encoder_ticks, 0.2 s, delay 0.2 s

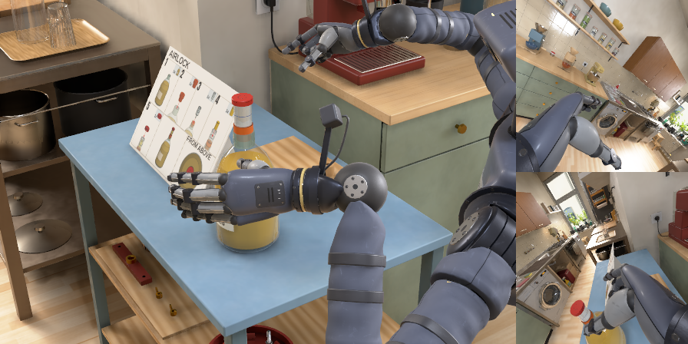R joints 112 66 -80 127 56 -77 134, 547 -225 1200, 66 56 -51, 65 -76 0, 62, tips 15 -6 125, 15 100 125, 6 43 74, -10 40 66, -21 39 60. L joints 35 61 20 141 45 -91 114, 457 350 1245, 86 -45 -22, -48 -87 -11, 96, tips 15 12 123, 21 -106 124, 4 -106 125, -13 -107 122, -28 -104 102. Torso joints 624. Base. Camera -15 1232 1799, 36 -80 -49, -92 -40 -3
3319,2802,1136,3495,2690,1174,3573,62,15,-6,125,15,100,125,6,43,74,-10,40,66,-21,39,60,2441,2741,2274,3657,2565,1010,3348,96,15,12,123,21,-106,124,4,-106,125,-13,-107,122,-28,-104,102,624,0,0,2048

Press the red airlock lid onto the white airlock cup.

3322,2812,1143,3497,2699,1177,3566,62,14,-6,124,15,99,125,6,43,74,-10,40,66,-21,39,59,2442,2742,2273,3657,2565,1009,3349,96,15,12,123,21,-106,124,4,-106,125,-13,-107,122,-28,-104,102,624,0,0,2048
